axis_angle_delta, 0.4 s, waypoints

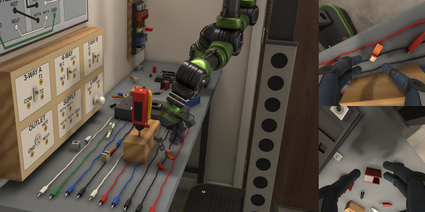R 239 -42 925, 13 3 -99, -76 64 -8, 43, tips 0 -31 145, 12 30 147, -12 29 147. L 207 572 895, 9 -18 -98, 50 86 -11, 37, tips 0 28 146, 12 -27 147, -12 -27 147. Base. Camera -35 1703 1492, 22 -90 -38, -97 -25 4

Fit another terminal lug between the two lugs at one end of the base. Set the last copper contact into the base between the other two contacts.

right position: -2.4 4.7 -0.6; rotation: -0.11 0.14 0.98 44.1; gripper: 4.3; thumb: 0.0 0.0 0.0; index: 0.0 0.0 0.0; middle: 0.0 0.0 0.0
left position: 0.1 0.1 -0.1; rotation: 0.50 -0.47 0.73 0.5; gripper: 3.7; index: 0.0 0.0 0.0; middle: 0.0 0.0 0.0
base: 0.0 0.0 0.0
